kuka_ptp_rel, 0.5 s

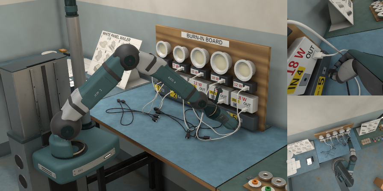R joints -59 41 93 -1 98, 406 628 46, -17 86 -48, 86 -10 -49, 3, tips 15 34 124, 16 59 125, 7 45 63. Torso joints 473. Base. Camera 1169 -713 802, -65 66 -38, 73 68 -5

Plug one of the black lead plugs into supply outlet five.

PTP_REL {A1 -0.14, A2 0.59, A3 -1.29, A4 0.68, A5 -0.64}
GRIP(0.0)
